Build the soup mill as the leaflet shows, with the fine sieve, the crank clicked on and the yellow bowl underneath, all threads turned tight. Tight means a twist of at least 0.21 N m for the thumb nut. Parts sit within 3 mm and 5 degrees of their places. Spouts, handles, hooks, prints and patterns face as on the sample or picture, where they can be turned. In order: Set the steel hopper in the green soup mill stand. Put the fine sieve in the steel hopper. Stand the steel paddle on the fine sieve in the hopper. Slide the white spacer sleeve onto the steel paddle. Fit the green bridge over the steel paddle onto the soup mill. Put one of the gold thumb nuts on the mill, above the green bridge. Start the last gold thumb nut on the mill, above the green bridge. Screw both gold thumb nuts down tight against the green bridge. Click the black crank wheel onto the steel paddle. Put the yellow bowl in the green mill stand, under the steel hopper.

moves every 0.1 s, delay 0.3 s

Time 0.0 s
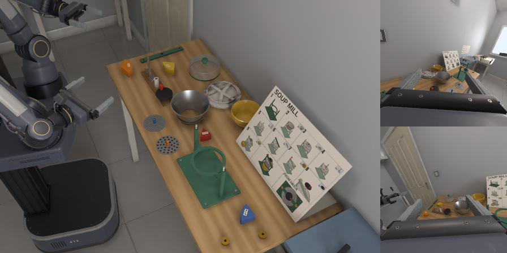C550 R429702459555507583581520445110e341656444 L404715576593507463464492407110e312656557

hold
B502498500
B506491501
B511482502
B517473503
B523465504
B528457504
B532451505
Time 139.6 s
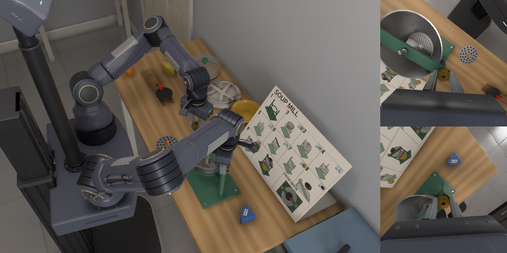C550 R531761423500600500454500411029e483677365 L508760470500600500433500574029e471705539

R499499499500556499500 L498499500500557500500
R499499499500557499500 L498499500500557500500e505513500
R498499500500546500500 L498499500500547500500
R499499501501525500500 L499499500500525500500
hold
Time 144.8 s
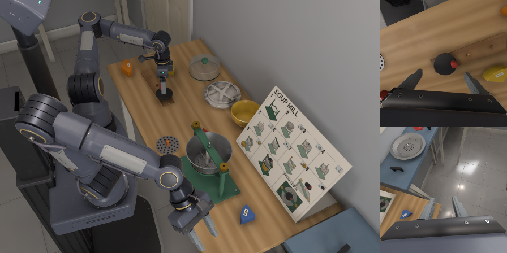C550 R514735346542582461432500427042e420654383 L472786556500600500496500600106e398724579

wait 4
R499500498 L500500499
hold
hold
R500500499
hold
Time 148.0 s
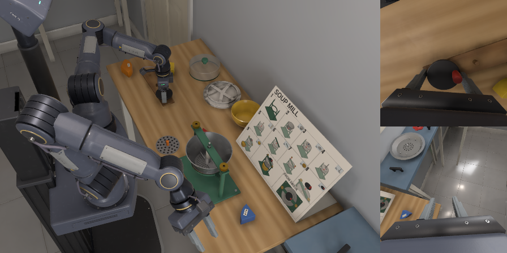C550 R514735346542582461431500427042e420654383 L472804556500600500495500600078e399733580

L499498500500500500490
L500495499
L500490499e499497500
L500485499500499500500e498494500
L499480499500498500500e499490499
L500478497500495500500e501488499
L500479496500491500500e501489499
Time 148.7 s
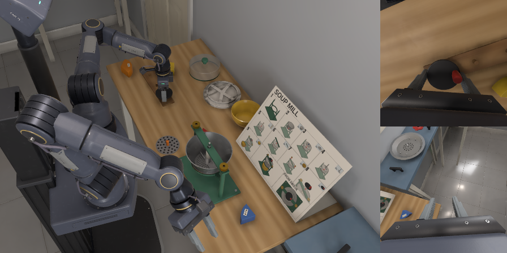C550 R514735346542582461431500427042e420655383 L472801556500600500495500600078e398732580

L501481493500487500500e501490500
L500484491500483500500
L501486489500481500500
L501487486500480500500
L501485484500480500500
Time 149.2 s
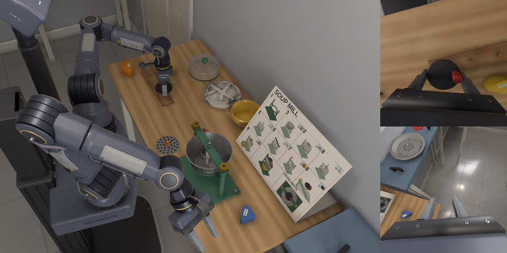C550 R514735346542582461431500427042e420654383 L472791554500600500480500598078e399726579

L501485482500479500500e507490499
L502484481500479500500e508490499
L502484479500480500500e511488498
L502483478500480500500e512485497
L502483476500479500500e512485497
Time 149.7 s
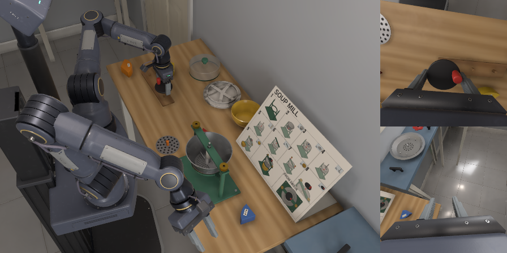C550 R514735346542582461431500427042e420654383 L473784547500600500446500584078e403721579

L502483476500480500500e514485496
L502483474500480500500e516484495
L502482472500479500500e516482494
L503482471500479500500e517481493
L503482470500479499500e518480491
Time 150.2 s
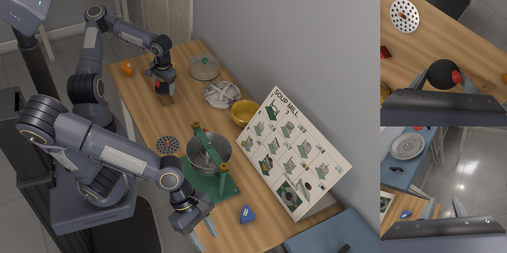C550 R514735346542582461431500427042e420654383 L474776535500600500420500560078e410712577

L503482470500479499500e519480490
L504482468499479500500
L505483469499480500500
L505483468499480500500
L505483468500479500500
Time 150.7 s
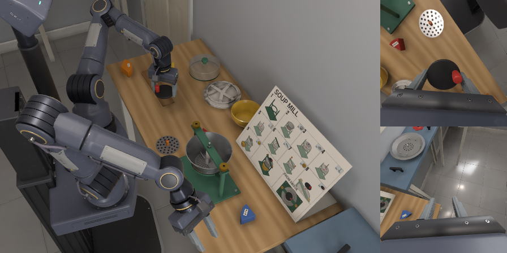C550 R514735346542582461431500427042e420654383 L476767520500600501404500527078e419702572

L505483467500479500500
L506484467500479500500e523482481
L507485467500479499500e523485481
L508485466500479499500
L508486467499480500500
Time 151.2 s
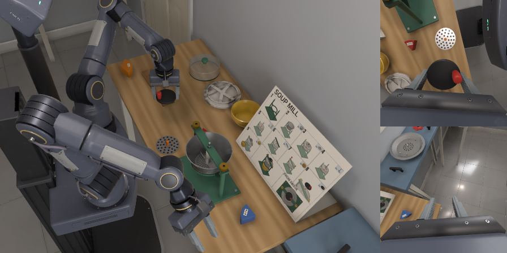C550 R514735346542582461431500427042e420654383 L479760506500600500400500494078e428693564

L508486467499480500500
L509487468500479500500
L509488468500479499500
L511489468500479499500
L511490469500480500500
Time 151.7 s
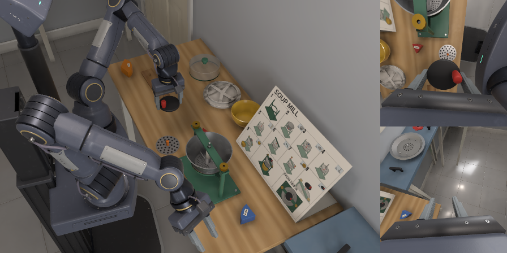C550 R514735346542582461431500427042e420654383 L483752487500600500410500456078e442684551

L512490470500480500500
L513492471500480499500e520498477
L513493471499480499500
L514495472499480500500
L515495473500479500500
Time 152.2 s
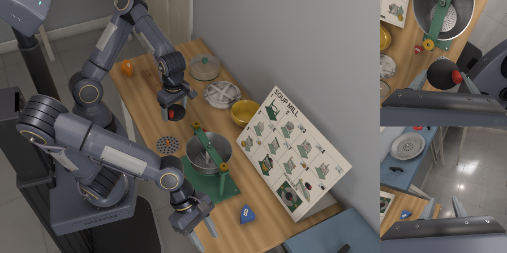C550 R514735346542582461431500427042e420654383 L490747471500600501432500426078e453680537

L516497476500480499500
L517498476500479499500
L518500478500479500500
L519501479500480500500
L518502482500482499500
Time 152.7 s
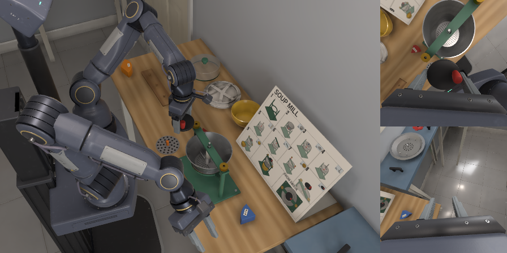C550 R514735346542582461431500427042e420655383 L498745457500600500463500407078e461680524

L516503485500484499500
L512502489499488499500
L508501493499492499500
L504500497500495500500
L501500499500498500500
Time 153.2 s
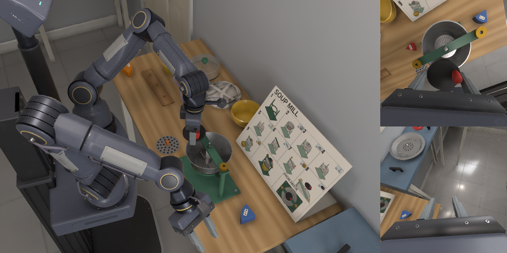C550 R514735346542582461431500427042e420655383 L506746448500600501493501400078e466682515

hold
hold
hold
hold
hold
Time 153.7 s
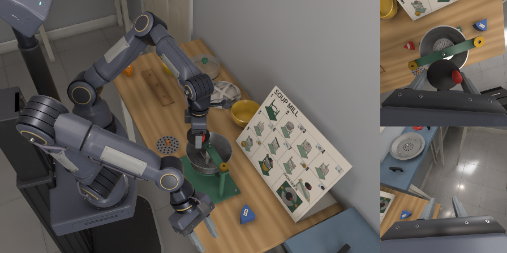C550 R514735346542582461431500427042e420655383 L509747446500600500501500400078e468682512

L498499502
L498499502500499500500
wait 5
L499500501
L501500501
L506501501
L511502502
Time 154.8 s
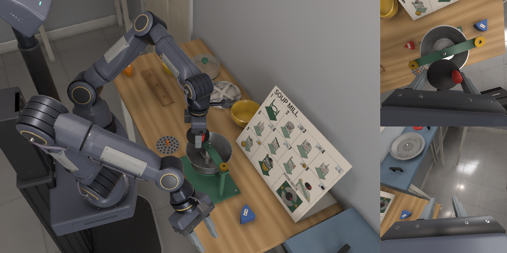C550 R514735346542582461431500427042e420655383 L509747446500600500502500400078e468682512

L516505502500501500500
L518506502
L516507501
L511507501500500499500
L506507501
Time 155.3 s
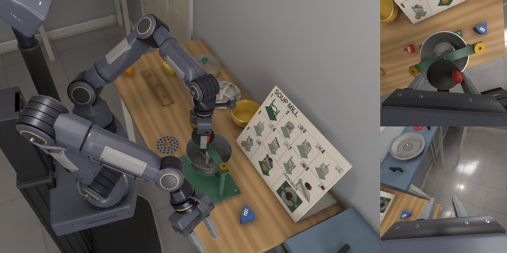C550 R514735346542582461431500427042e420655383 L514748446499600500501500400078e470684511

L502506501
L500506501
L499506501
L499504501
L498503501
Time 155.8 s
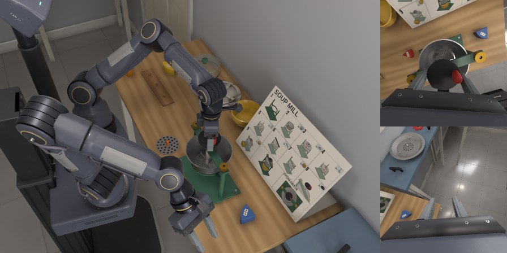C550 R514735346542582461431500427042e420655383 L519752447500600500501500400078e473688509

hold
hold
hold
L499499500
L499500500
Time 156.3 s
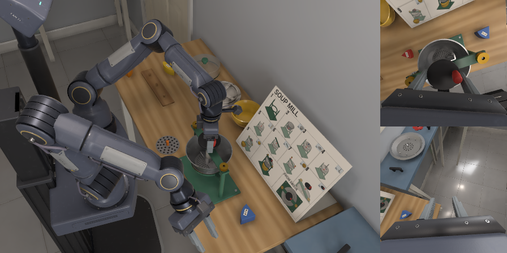C550 R514735346542582461431500427042e420655383 L519754447500600500501500400078e473688510

L499502500
L499504501
L499506501
L499507500
L498509500
L498512500
L499514501
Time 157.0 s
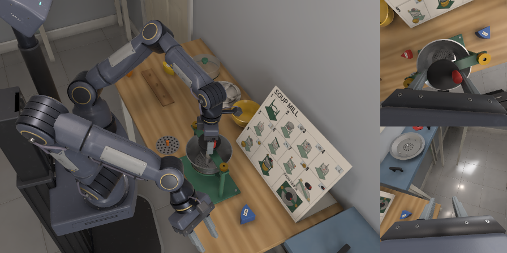C550 R514735346542582461431500427042e420655383 L519756447500600500501500400078e473689510

L499515500
hold
L499516500
hold
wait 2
L498515501
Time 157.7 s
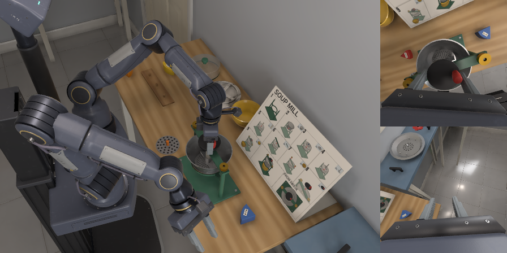C550 R514735346542582461431500427042e420654383 L519757446501600501501501400078e474689509

L498513501
L498510500
L499506500
L498503500
L498500500
L498498500
L498497500
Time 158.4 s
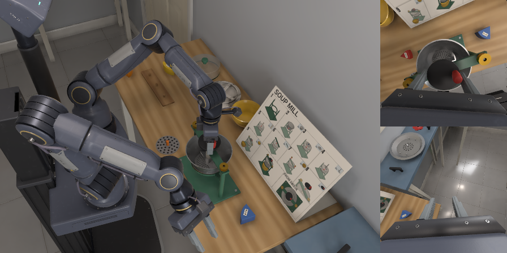C550 R514735346542582461431500427042e420655383 L519757447501600500501500400078e474689510

hold
hold
hold
L499498501500500500522
hold
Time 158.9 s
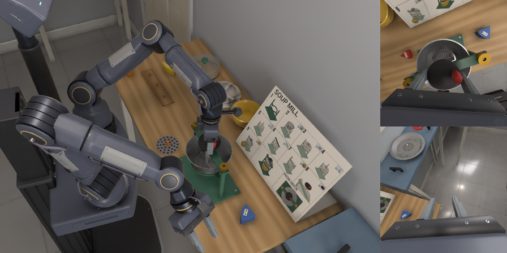C550 R514735346542582461431500427042e419655383 L519756446500600500501500400078e473689510

hold
hold
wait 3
L498498501
L498493501
L499486500
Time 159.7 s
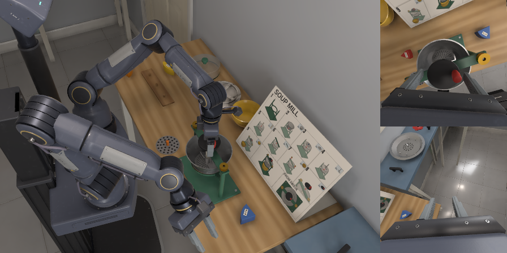C550 R514735346542582461431500427042e420655383 L519756446500600500501500400100e473689510

L500479501
L501472504500501499500
L506470511501502496500
L512470520501503493500
L519479530502504490500e490493517
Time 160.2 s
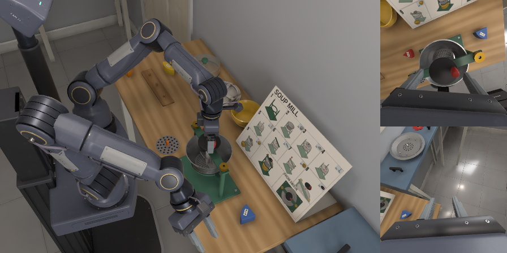C550 R514735346542582461431500427042e420655383 L519748447500600500500500400100e472686509

L526489539502506487500e489496525
L528503543502506486500e489499530
L527513546502506486500
L526523546502506486500
L523530543501506488500
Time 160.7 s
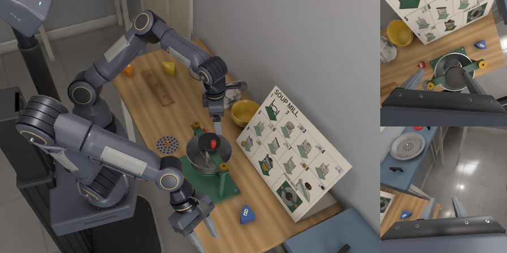C550 R514735346542582461432500427042e420654383 L530740462519598502493504400100e466683519

L522535541501505488500
L520537539500505489500
L518539536500505489500
L517542536500505489500
L514542532500505490500
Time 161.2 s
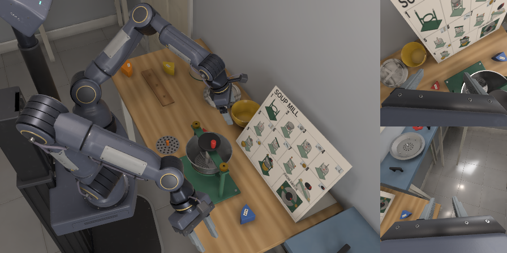C550 R514735346542582461431500427042e420654383 L542754482538593501485508401100e463686531

L513542531500504490500
L511540528500504491500
L509536524499504492500e500522517
L506530519499503493500e501520514
L504521513499502494500e501515509
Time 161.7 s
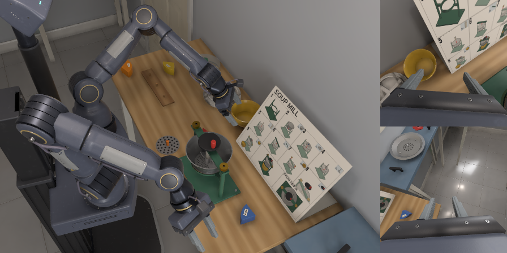C550 R514735346542582461431500427042e420654383 L551777500555584497478511403100e461696544

L502513508e501509505
L501506504500500498500
L500502502
hold
L499500501
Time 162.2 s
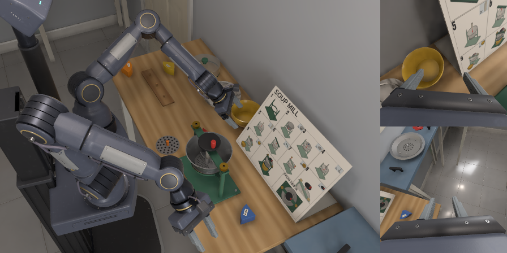C550 R514735346542582461431500427042e420654383 L554788506561579494475512404100e462703549

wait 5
L499499499
hold
hold
hold
L500500500500501500460
L501502500500501500460
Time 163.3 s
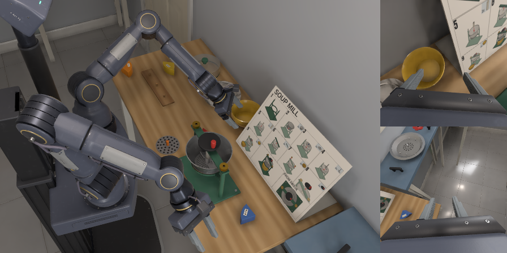C550 R514735346542582461431500427042e420654383 L554788506561579494475512404100e462703549

L504506500500500500460
L506510499
L509515498500500500460
L512518498500500499470
L513517498
L511514499
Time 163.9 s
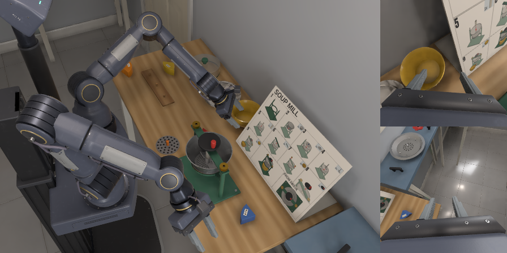C550 R514735346542582461431500427042e420654383 L556791506561579494475512404069e465707548

L508510500
L505506499
L502503499500500500500
hold
hold
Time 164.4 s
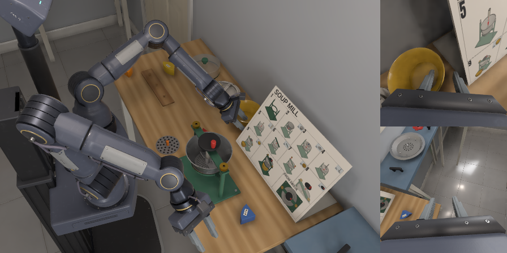C550 R514735346542582461431500427042e420654383 L562799506562578494475512404046e469713546

L500499500
hold
hold
hold
L498499500500500500460
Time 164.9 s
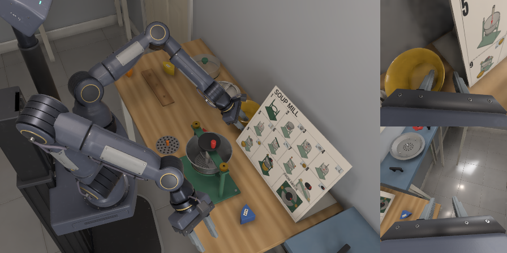C550 R514735346542582461431500427042e420654383 L563800505562579494475512404046e470714545

L499499500500500500460
L499499500500500500460
hold
L499499500500500500470
hold
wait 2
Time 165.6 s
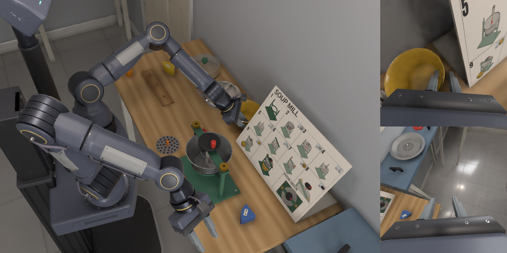C550 R514735346542582461431500427042e420654383 L562800505561579494475512404016e470714545

L499499500
L499498500
L497494500
L495487501
L490476501
L484466502
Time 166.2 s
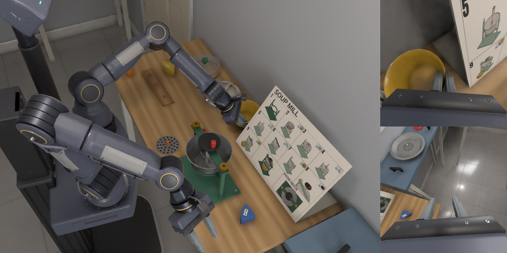C550 R514735346542582461431500427042e420654383 L562799505561579494475512404007e469713546

L477458500501499500500
L472454498e474466506
L469451492
L468452488500499499500
L468453482
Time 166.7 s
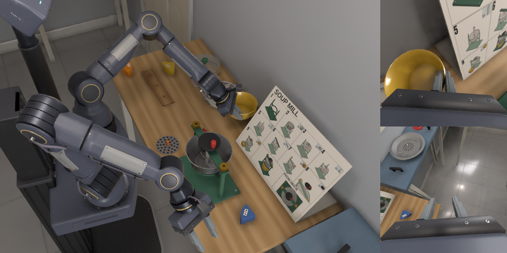C550 R514735346542582461431500427042e420654383 L553783505561579495476512404007e460700548

L468455477501499500500
L469456471501499500500
L471458467500498500500
L472461464500498500500
L473465462501498500500
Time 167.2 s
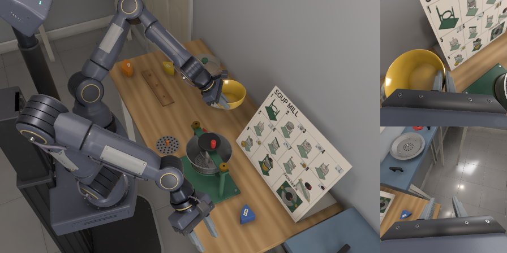C550 R514735346542582461431500427042e420654383 L538760496562579496478512403007e447682545

L474467458
L475469456500498500500e499487481
L476471453500497500500
L477475452500497499500
L478478449500498499500
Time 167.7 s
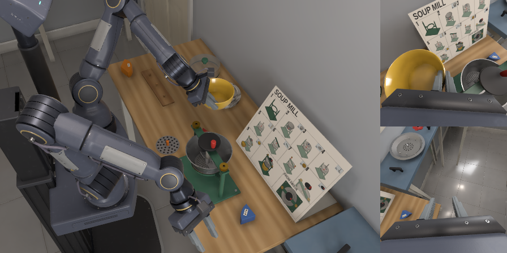C550 R514735346542582461431500427042e420654383 L524742476562579498482512402007e442671535

L479482449500497500500
L480486447500497500500
L482489446501496500500
L483494445501496500500
L484499445500496499500e524506451
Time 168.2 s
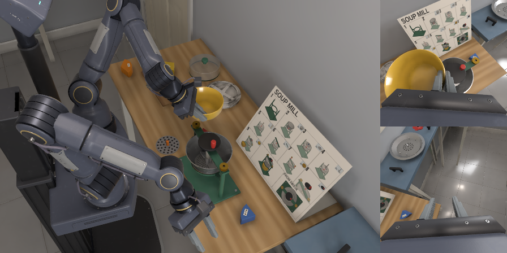C550 R514735346542582461431500427042e420654383 L513733451561579502488512401007e448668520

L486505444500495499500e522510447
L488510446500494499500e519513444
L491517448500494500500
L493523452500494500500
L496530457500494500500
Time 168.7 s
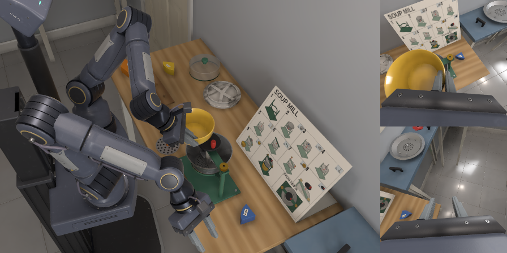C550 R514735346542582461431500427042e420655383 L506734422561579508497512401007e459671494

L499537461500494499500
L502543467500494499500
L504546473501494499500
L505550479501494500500
L507552485500495500500
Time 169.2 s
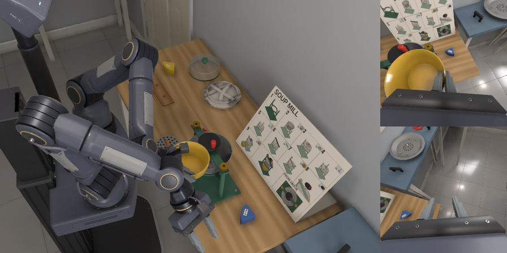C550 R514735346542582461431500427042e420655383 L505751400560579514508512401007e464683467

L509552491500495500500
L509550495500495500500
L508544498500496500500
L507536500500497500500
L506527501501498500500
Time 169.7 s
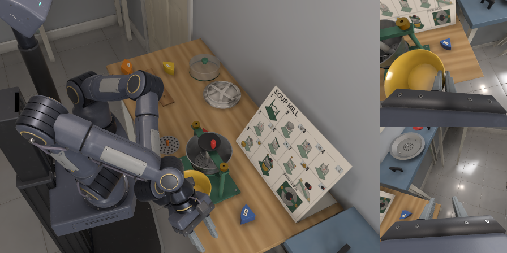C550 R514735346542582461431500427042e420655383 L509778393558579520518512402007e468700452

L504520502501498500500
L502511501
L500505501
L499502501
hold
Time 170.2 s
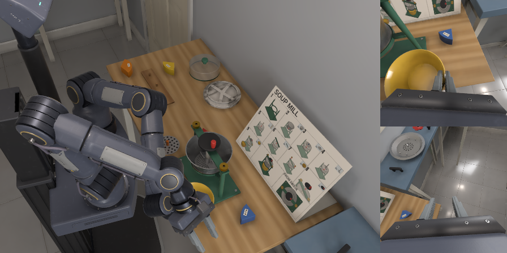C550 R514735346542582461431500427042e420655383 L513792393557579523522512403007e469709448

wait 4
L499498501501500500500
hold
hold
hold
L498499502
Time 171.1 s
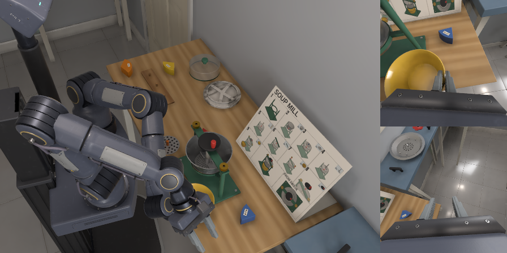C550 R514735346542582461431500427042e420655383 L513793393557579523522512403007e469710448

L499499504
L500500508
L501502513
L501504521501500499500
L502504527
L503503531
L502502531
